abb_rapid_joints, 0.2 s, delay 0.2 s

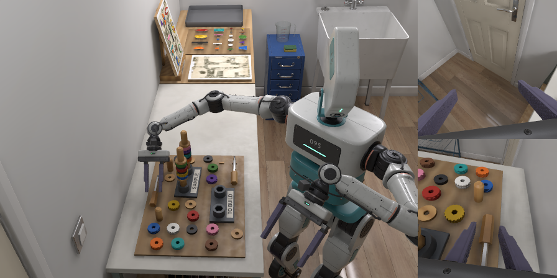R joints 64 72 -71 60 -50 62 -74, 566 -483 59, 49 51 -71, 72 -69 0, 47. L joints 98 48 -71 117 -116 92 64, 556 200 303, 72 0 -69, 0 -100 0, 128. Torso joints 365. Base. Camera 1204 662 1335, -50 -60 -62, -75 66 -4
T_ROB_R: MoveAbsJ [63.6,71.6,-71.1,59.8,-50.2,61.8,-74.2], vmax, fine, tool0;
T_ROB_R: g_MoveTo 47.1;
T_ROB_L: MoveAbsJ [98.0,48.5,-70.7,116.8,-116.3,91.7,63.8], vmax, fine, tool0;
T_ROB_L: g_MoveTo 128.0;
Set_torso [364.7];
Set_base [0.0,0.0,0.0];

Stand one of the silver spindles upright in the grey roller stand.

T_ROB_R: MoveAbsJ [60.3,70.3,-71.0,58.0,-48.5,59.5,-76.9], vmax, fine, tool0;
